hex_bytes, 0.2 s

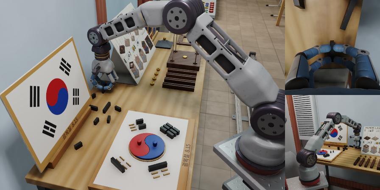R -170 649 1007, 0 100 0, -97 0 26, 4, tips 18 -11 130, 18 10 131, -18 10 131, -18 -11 131. Base. Camera 666, 0 57 82, 100 0 0

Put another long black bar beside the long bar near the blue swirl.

8667AF6E0801801839FEF800800800800800800800800800800800800800800800
